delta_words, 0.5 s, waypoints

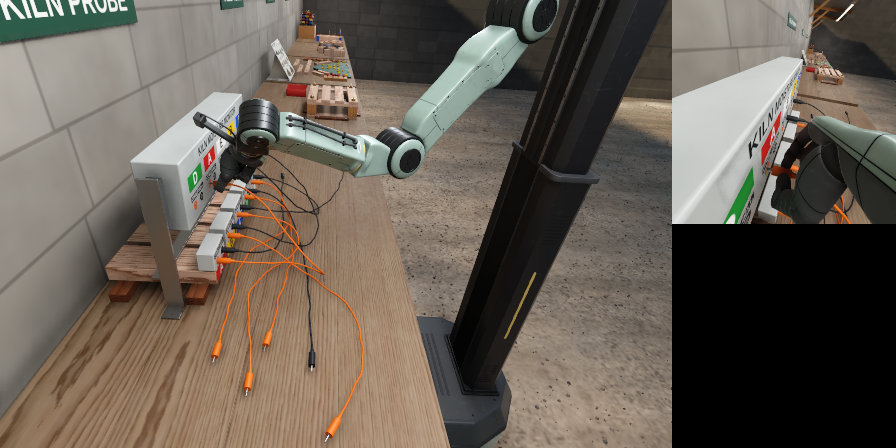R -246 405 782, -47 88 0, 5 3 100, 0, tips 22 42 129, 25 67 131, 8 54 76, -13 51 67. Base. Camera 622, 3 53 85, 100 -6 0

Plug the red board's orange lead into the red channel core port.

R left 8 open 1t505525485i505476483m500499501r500499501 B500500500
